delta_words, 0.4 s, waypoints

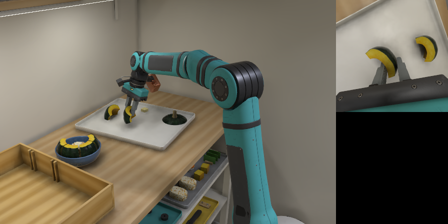R -160 606 1326, -27 96 -5, -73 -17 66, 24. Base. Camera 668, 0 42 91, 100 -1 0

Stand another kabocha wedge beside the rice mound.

R left 41 up 7 near 24 tipaway 13 cw 14 tipright 31 close 3 B500500500
